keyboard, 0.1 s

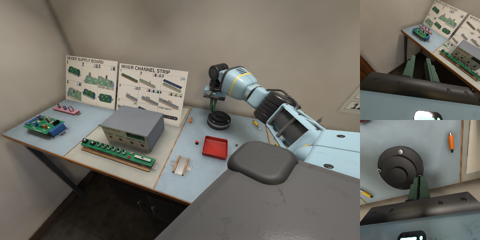R 183 453 645, 1 100 1, -93 1 38, 4. L -566 271 44, -29 41 86, 95 0 31, 25. Base. Head -40 40. Camera 534, 0 64 77, 100 0 0

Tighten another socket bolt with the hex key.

R> s1 e12 x4
